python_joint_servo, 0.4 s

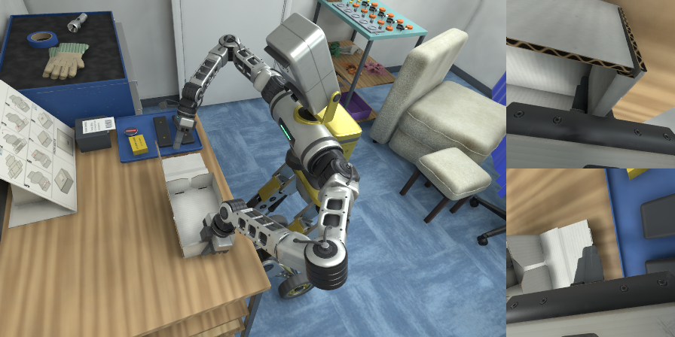R joints 116 74 -124 124 -93 46 -125, 430 -228 74, 40 37 -84, 1 -92 -40, 0. L joints 108 53 -123 125 -114 59 -100, 430 194 22, 37 -6 -93, -1 100 -7, 9. Torso joints 296. Base. Camera 535 647 902, -31 -61 -73, -93 35 10
right.servo_j([2.033, 1.287, -2.165, 2.172, -1.628, 0.805, -2.180])
right.gripper.move(0.000)
left.servo_j([1.887, 0.926, -2.146, 2.177, -1.984, 1.031, -1.747])
left.gripper.move(0.009)
torso.move(0.296)
base.move(0.000, 0.000, 0.000)

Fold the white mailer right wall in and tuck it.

right.servo_j([1.969, 1.323, -2.121, 2.110, -1.528, 0.810, -2.328])
left.servo_j([1.882, 0.938, -2.144, 2.173, -1.985, 1.013, -1.749])
left.gripper.move(0.000)
